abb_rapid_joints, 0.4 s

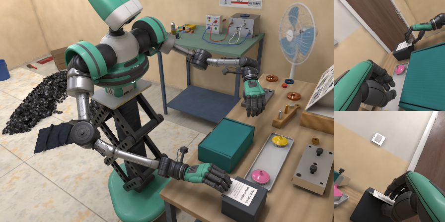R joints 42 38 -56 70 -93 -25 154, 700 -205 930, 83 24 -50, 52 1 86, 17, tips 15 30 124, 21 62 126, 4 62 125, -12 62 122, -28 64 110. L joints 55 30 -35 76 77 -61 -35, 633 119 1007, 18 -25 -95, -56 77 -31, 4, tips 15 -37 124, 21 -56 125, 3 -56 125, -13 -57 122, -28 -59 109. Torso joints 301. Base. Camera 966 -758 1651, -56 62 -56, 78 62 -9
T_ROB_R: MoveAbsJ [42.2,37.6,-56.1,70.3,-92.6,-25.4,154.0], vmax, fine, tool0;
T_ROB_R: g_MoveTo 16.8;
T_ROB_R: Set_thumb [14.7,30.3,124.0];
T_ROB_R: Set_index [20.7,62.0,125.6];
T_ROB_R: Set_middle [3.7,62.1,125.2];
T_ROB_R: Set_ring [-12.4,62.4,121.8];
T_ROB_R: Set_little [-27.6,64.1,109.5];
T_ROB_L: MoveAbsJ [55.0,30.4,-34.7,75.9,77.3,-61.2,-35.1], vmax, fine, tool0;
T_ROB_L: g_MoveTo 4.2;
T_ROB_L: Set_thumb [15.4,-37.0,124.3];
T_ROB_L: Set_index [21.3,-56.1,125.2];
T_ROB_L: Set_middle [3.4,-56.1,125.4];
T_ROB_L: Set_ring [-12.6,-57.4,121.9];
T_ROB_L: Set_little [-27.8,-59.1,109.2];
Set_torso [301.2];
Set_base [0.0,0.0,0.0];

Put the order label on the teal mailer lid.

T_ROB_R: MoveAbsJ [41.7,38.3,-54.8,72.2,-90.5,-24.4,151.5], vmax, fine, tool0;
T_ROB_R: g_MoveTo 3.3;
T_ROB_R: Set_thumb [14.8,35.9,124.1];
T_ROB_R: Set_index [20.7,52.2,125.7];
T_ROB_R: Set_middle [3.7,53.9,125.3];
T_ROB_R: Set_ring [-12.4,54.2,121.8];
T_ROB_R: Set_little [-27.7,54.2,109.5];
T_ROB_L: MoveAbsJ [55.0,30.3,-34.7,75.8,77.3,-61.2,-35.1], vmax, fine, tool0;
T_ROB_L: g_MoveTo 4.6;
T_ROB_L: Set_thumb [15.3,-36.7,123.9];
T_ROB_L: Set_index [21.3,-56.3,125.1];
T_ROB_L: Set_middle [4.2,-56.6,125.3];
T_ROB_L: Set_ring [-12.6,-57.7,121.9];
T_ROB_L: Set_little [-27.7,-59.8,109.3];
Set_base [0.0,0.1,0.0];
